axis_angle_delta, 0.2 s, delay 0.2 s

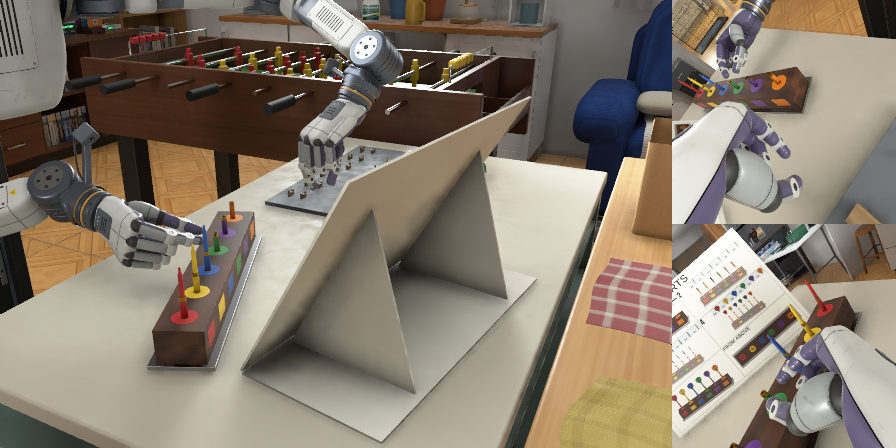R 424 110 80, 62 73 -28, 76 -65 0, 7, tips 15 31 124, 15 63 126, 6 44 74, -10 40 66, -21 39 60. L 429 384 86, 1 0 -100, 23 97 0, 10, tips 15 -29 124, 15 -65 125, 7 -43 74, -10 -41 66, -21 -39 59. Base. Camera 1098 -397 448, -58 71 -40, 78 63 0

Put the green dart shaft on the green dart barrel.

right position: 0.0 0.0 0.0; gripper: 0.8; thumb: 0.0 0.0 0.0; index: 0.0 0.0 0.0; middle: 0.0 0.0 0.0; ring: 0.0 0.0 0.0; little: 0.0 0.0 -0.1
left position: -1.0 5.9 -1.0; rotation: 0.00 0.01 1.00 17.2; thumb: 0.0 0.0 0.0; index: 0.0 0.0 0.0; middle: 0.0 0.0 0.0; ring: 0.0 0.0 0.0; little: 0.0 0.0 0.0
